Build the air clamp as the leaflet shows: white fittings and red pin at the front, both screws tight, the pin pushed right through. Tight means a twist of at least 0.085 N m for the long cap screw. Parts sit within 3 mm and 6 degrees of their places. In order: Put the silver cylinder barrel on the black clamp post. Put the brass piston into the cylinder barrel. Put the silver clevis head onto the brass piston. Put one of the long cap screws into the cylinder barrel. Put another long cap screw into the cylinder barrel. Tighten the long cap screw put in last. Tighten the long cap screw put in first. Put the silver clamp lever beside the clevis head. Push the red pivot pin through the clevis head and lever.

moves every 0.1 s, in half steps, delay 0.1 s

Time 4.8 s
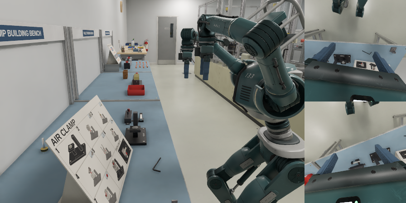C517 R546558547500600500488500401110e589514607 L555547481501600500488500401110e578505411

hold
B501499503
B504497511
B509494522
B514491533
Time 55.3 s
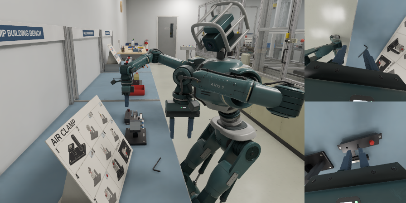C517 R461610570500600500497500600021e504538630 L526589424500600500400500495050e596547401

hold
hold
hold
hold
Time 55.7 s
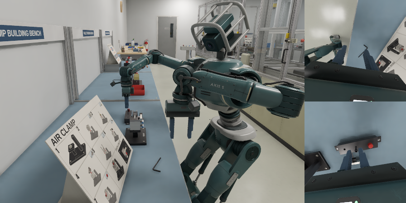C517 R461612571500600500494500600021e504539630 L526589424500600500400500495050e596547401

R499500497
hold
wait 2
R499510502500500500503
R499520504
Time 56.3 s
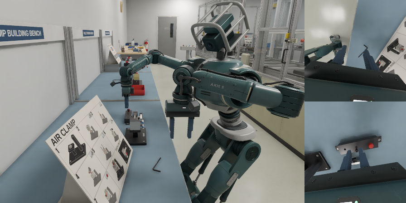C517 R461612570500600500494500600021e504539630 L526589424500600500400500495050e596547401

R499526504
R501522503
R500514500
hold
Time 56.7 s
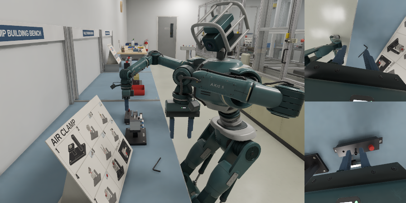C517 R461616571500600500494500600024e503541630 L526589424500600500400500495050e596547401

hold
hold
R500500500500500500476
hold
hold
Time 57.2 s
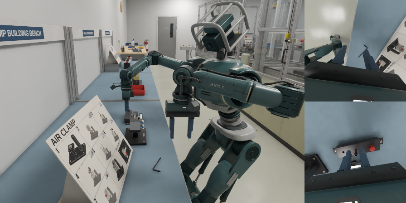C517 R461617571500600500494500600019e503541630 L526589424500600500400500495050e596547401

hold
hold
hold
R500490500
R500472500
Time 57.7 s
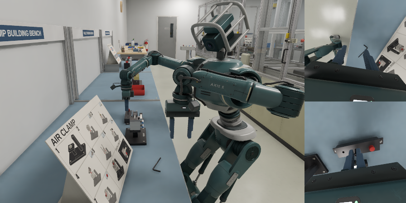C517 R461617571500600500494500600009e503541630 L526589424500600500400500495050e596547401

R500454500
R502444501e509474501
R501432491
R502416475
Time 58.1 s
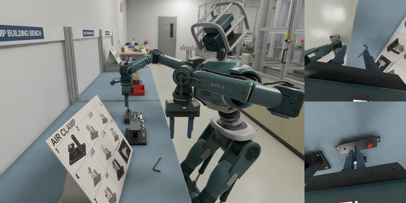C517 R461608571500600500494500600009e505538630 L526590424500600500400500495050e596547401

R503416449
R505434421
R504452401
R505460392
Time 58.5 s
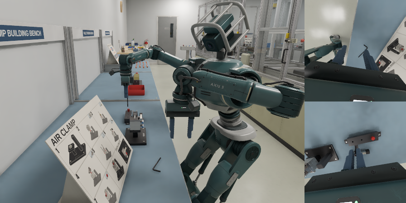C517 R461592561500600500494500600009e503531623 L526589424500600500400500495050e596547401

R506462391e479470409
R508462392
R511468391
R516480390
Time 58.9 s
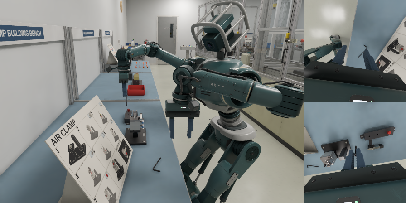C517 R462584538500600500494500600009e498525604 L526589424500600500400500495050e596547401

R521494394
R527506400
R532518418
R531528444
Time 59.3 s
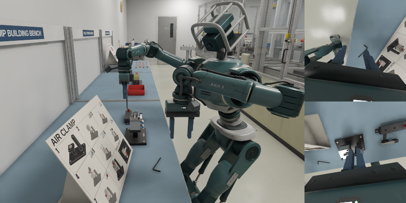C517 R466582515500600500494500600009e497524584 L526589424500600500400500495050e596547401

R523524470
R511512491
hold
hold
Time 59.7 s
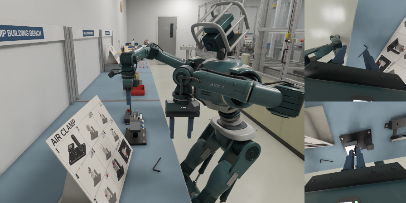C517 R471586507500600500494500600009e497526578 L526589424500600500400500495050e596547401

R500500500
R501502498501500498500
R503506499499500497500
R503508499
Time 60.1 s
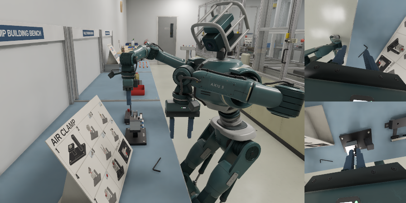C517 R471586507500600500494500600009e497526578 L526589424500600500400500495050e596547401

R502508501
R500510500
R500514500
R500516500
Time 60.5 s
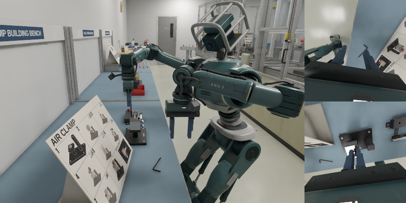C517 R472588507501600500494501600009e496527578 L526589424500600500400500495050e596547401

R499516502
R499512502
hold
R500502500
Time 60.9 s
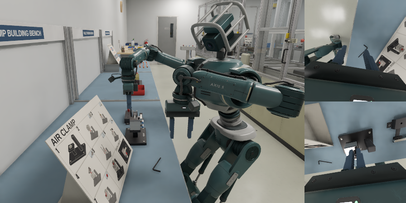C517 R472591507501600499494501600009e496528578 L526589424500600500400500495050e596547401

hold
hold
R500512500
R502524501
R502530501
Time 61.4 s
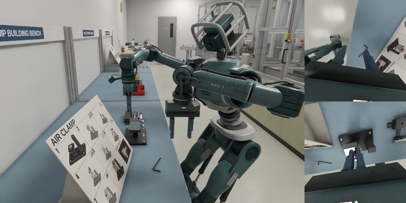C517 R472593507501600500494500600009e495529578 L526589424500600500400500495050e596547401

R500530500e498506496
R500530500
R501528498
R500520500
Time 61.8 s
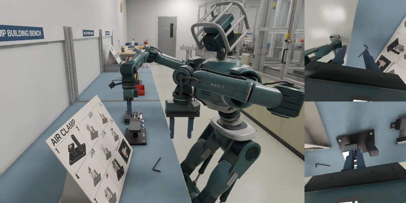C517 R472599507501600500494500600009e495531578 L526589424500600500400500495050e596547401

R500512500
R500506500
hold
hold
R499502502500530500500
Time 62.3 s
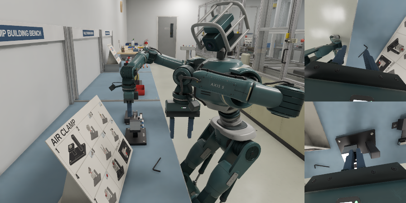C517 R472602507501600500494500600009e494532578 L526589424500600500400500495050e596547401

R499502504500560500500
R499502504500574500500
R499502504501568498500
R501502503500542500500
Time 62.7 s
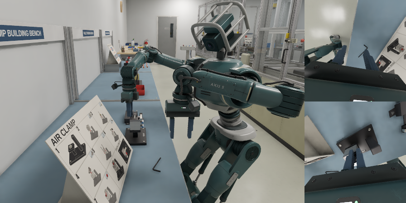C517 R472602508501600499528500596009e495530578 L526589424500600500400500495050e596547401

R499502502502516501500
hold
hold
R497502501501498498510
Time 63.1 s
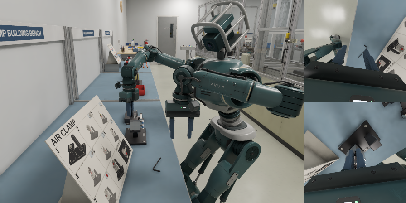C517 R472602508501600500546500589009e495529578 L526589424500600500400500495050e596547401

R497502501501496498505
R498500499501490498500
R499498497500476500500
R501500496498440499500
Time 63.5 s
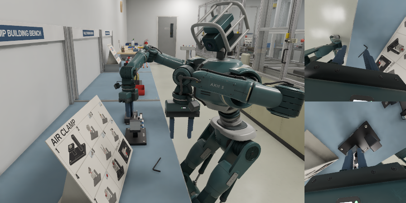C517 R472602508502600500543499590014e495530578 L526589424500600500400500495050e596547401

R499500494498404499500
R500500493497386501500
R500500493497390501500
R501500496500428500500
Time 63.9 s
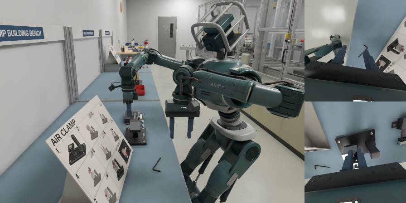C517 R472602507502600500485500599014e494534578 L526589424500600500400500495050e596547401

hold
hold
hold
hold
hold
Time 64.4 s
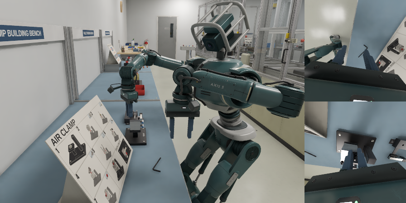C517 R472602507502600501455500589014e493535577 L526589424500600500400500495050e596547401

R502502501
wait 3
R500500500500500500487
R499500502500502500500
R499500502500512500500e503492499
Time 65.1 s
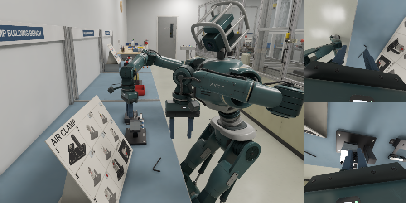C517 R472602507502600501455500589012e493535577 L526589424500600500400500495050e596547401

R498500503500528500500
R498500506502564501500
R499500509502600501500
R500500510502618501500
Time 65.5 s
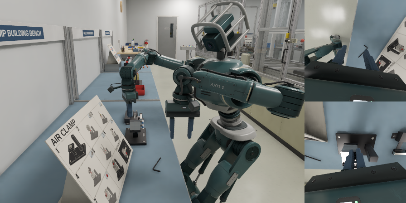C517 R472602507502600500478500597009e494533577 L526589424500600500400500495050e596547401

R500500510503614499500
R501500506503572499500
R501500503503528499500
hold
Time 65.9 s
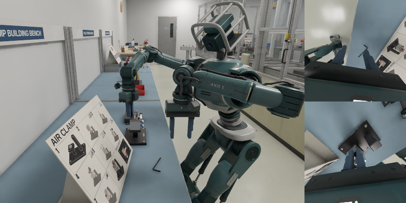C517 R472602508502600499549500587009e495530578 L526589424500600500400500495050e596547401

hold
R499500502500498500510
R499500502500496500505
R500500500500488500500
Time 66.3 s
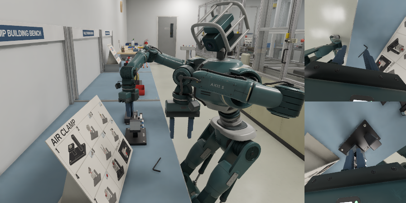C517 R472602509502600500550499586013e495530578 L526589424500600500400500495050e596547401

R499500497500472500500
R499500494500436500500
R500500493498400499500e496512495
R501500491497382501500
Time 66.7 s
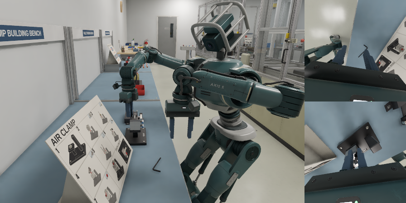C517 R472602508502600500528499596014e494532578 L526589424500600500400500495050e596547401

R501498491497386501500
R501500496500428500500
R498500499500472500500
hold
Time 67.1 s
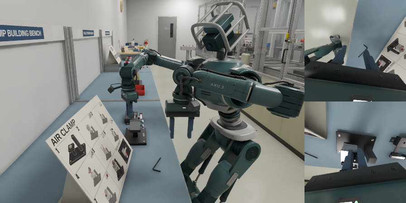C517 R472602507502600501457500590014e493534577 L526589424500600500400500495050e596547401

hold
R500500500500502500487
R500500500500504500500
R501500503500514500500
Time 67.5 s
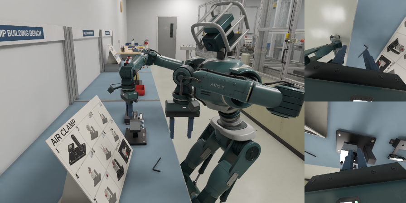C517 R472602507502600500455501589010e493535577 L526589424500600500400500495050e596547401

R499500504500528500500
R498500506502564501500
R499500509502600501500
R500500510503618499500
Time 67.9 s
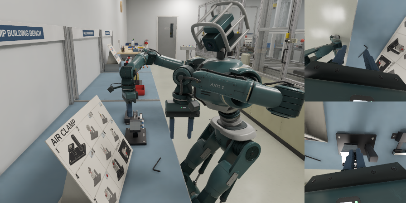C517 R472602507502600500478500597009e494534578 L526590424500600500400500495050e596547401

R502500508503614499500
R501500506503572499500
R501500503
hold
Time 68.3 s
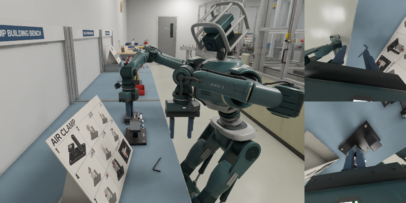C517 R472602509502600500549500587009e495530578 L526589424500600500400500495050e596547401

R500500500500500500500
hold
hold
R500500500500500500510
R500500500500496500505
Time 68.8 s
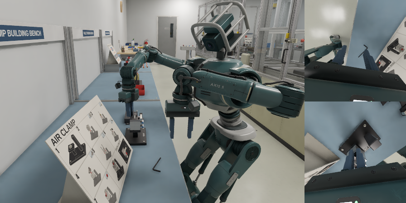C517 R472602509502600500550499586009e495530578 L526589424500600500400500495050e596547401

R500500500500488500500
R499500497500472500500e501500496
R499500494500436500500
R500500493499400502500
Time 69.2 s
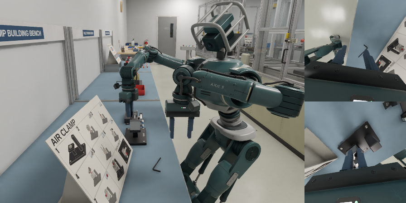C517 R472602508502600500536499593014e495530578 L526589424500600500400500495050e596547401

R500502493497382501500
R499500494498386499500
R499500497500428500500
hold
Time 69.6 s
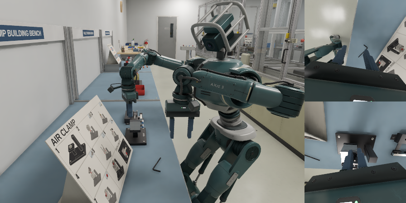C517 R472602507502600500460500591014e493534578 L526589424500600500400500495050e596547401

R501500498500496500500
hold
hold
R502502501500502500487
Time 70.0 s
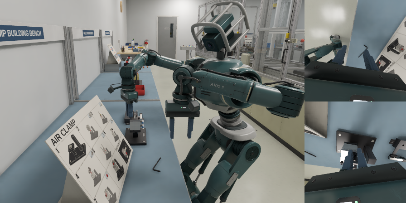C517 R472602507502600500455500589014e493535577 L526589424500600500400500495050e596547401

R502500501500504500500
R499500502500512500500
R498500503500528500500
R497500505502564501500
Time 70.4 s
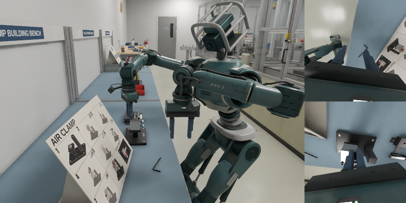C517 R472602507502600500461501592009e493535577 L526589424500600500400500495050e596547401

R497500508502600501500e507478500
R499500509502618501500e509474501
R500500510503614499500e509476501
R501500506503572499500
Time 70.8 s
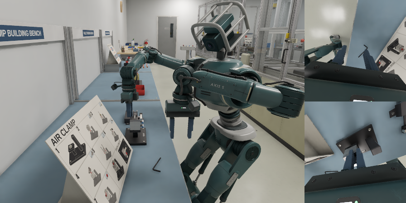C517 R472602508502600500530500595009e494531578 L526589424500600500400500495050e596547401

hold
R499500502502504501500
hold
R499500502500500500500
R499500502500500500510
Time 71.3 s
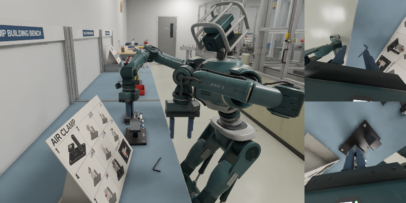C517 R472602508501600500550499586009e495529578 L526589424500600500400500495050e596547401

R499500502500500500505
R500500500500496500500
R499500497500488500500
R499500497500472500500
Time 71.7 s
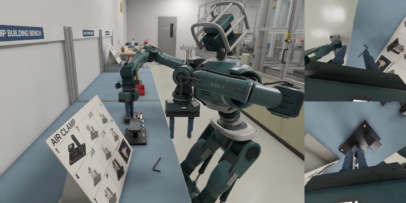C517 R472602509502600500550499587014e495530578 L526589424500600500400500495050e596547401

R499500494500434500500
R500500493498400499500
R500500493498384499500
R500500493497386501500
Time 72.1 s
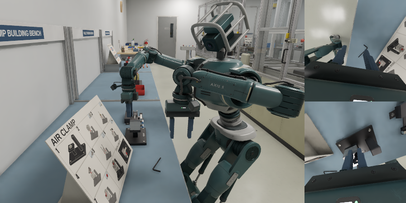C517 R472602508502600501508499600014e494532578 L526589424500600500400500495050e596547401

R501500496497428501500
R501500498500472500500
hold
R500500500500500500500
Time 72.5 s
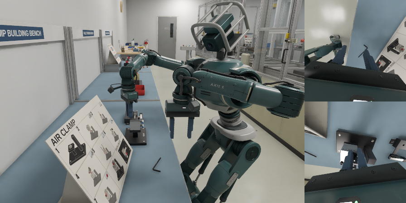C517 R472602507502600500455501589014e493535578 L526589424500600500400500495050e596547401

R500500500500502500486
hold
R500500500500504500500
R499500502500512500500
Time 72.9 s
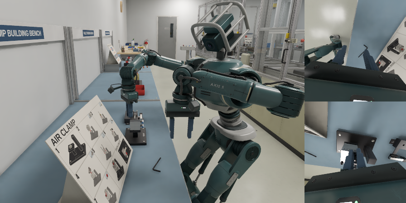C517 R472602507502600500455500589009e493535577 L526589424500600500400500495050e596547401

R498500503500528500500
R498500506502564501500e504484501
R499500509502600501500
R500500510503618499500
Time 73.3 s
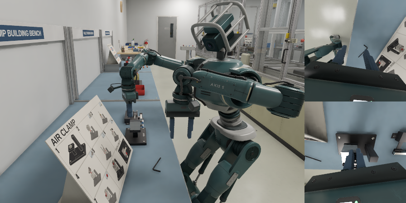C517 R472602507502600500478500598009e494534578 L526589424500600500400500495050e596547401

R502500508503614499500
R501500506503572499500
R501500503502526501500
hold
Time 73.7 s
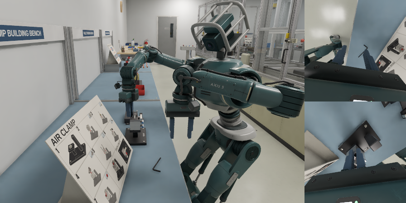C517 R472602509502600500549499587009e495530578 L526589424500600500400500495050e596547401

R500500500500500500500
R500500500500500500510
R500500500500500500505
R500500500500496500500
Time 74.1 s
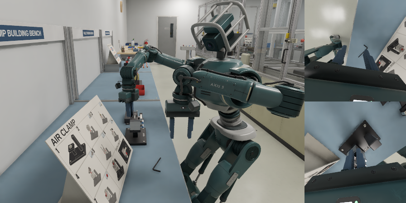C517 R472602509501600500550499586010e495530578 L526589424500600500400500495050e596547401

R500500500500488500500
R499500497500472500500
R499500494498436499500
R498500492498400499500e497514498
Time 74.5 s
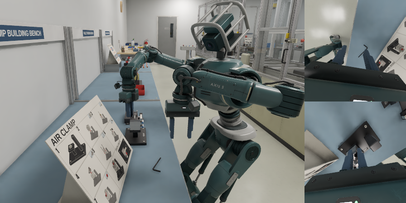C517 R472602509501600500542499591014e495531578 L526589424500600500400500495050e596547401

R500500493497382501500
R503500492499388502500
R499502497500428500500
R498500499500472500500
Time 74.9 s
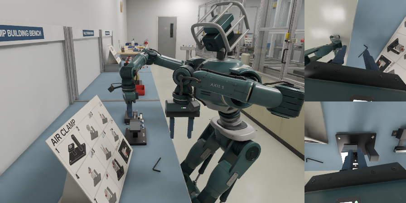C517 R472602507502600500466500594014e494534578 L526589424500600500400500495050e596547401

hold
hold
R500500500500502500486
R500500500500504500500
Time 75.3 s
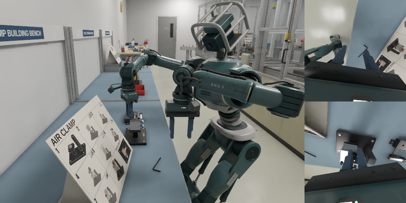C517 R472602507502600500455500589014e493535577 L526589424500600500400500495050e596547401

R500500500500512500500
R498500503500528500500
R498500506500566500500
R499500509502600501500
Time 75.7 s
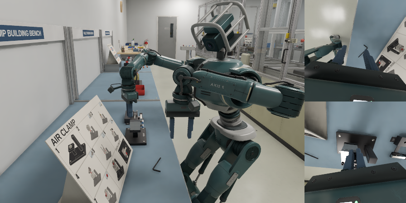C517 R472602507502600500464501593009e493534578 L526589424500600500400500495050e596547401

R500500510503618499500
R502500508503612499500e509474497
R501500506503572499500
R501500503502528501500
